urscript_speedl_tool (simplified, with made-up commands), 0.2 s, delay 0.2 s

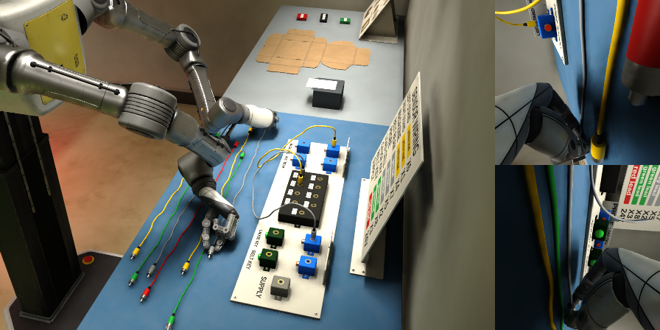R -76 912 953, -21 50 -84, 97 0 -25, 5, tips 15 31 135, 18 56 136, 7 47 81, -11 43 71. L 76 913 1578, 22 50 84, -97 0 25, 1, tips 16 -38 135, 17 -63 136, 7 -47 80, -11 -43 72. Base. Camera 926, 0 57 82, 100 -1 0

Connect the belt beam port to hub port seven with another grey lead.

right: speedl(in_tool([-0.082, -0.005, -0.102, 0.00, 0.64, -0.01]), a=5)
right: rq_move(255)
right: set_thumb([0.000, 0.000, 0.000])
right: set_index([0.002, 0.005, 0.006])
right: set_middle([0.000, 0.000, -0.006])
right: set_ring([0.000, 0.000, -0.005])
left: speedl(in_tool([-0.078, 0.006, -0.103, 0.00, 0.65, 0.00]), a=5)
left: rq_move(255)
left: set_thumb([0.001, 0.012, 0.003])
left: set_index([-0.003, -0.008, 0.004])
left: set_middle([0.000, -0.001, -0.010])
left: set_ring([0.000, 0.000, -0.012])
set_base([0.000, 0.000, 0.00])
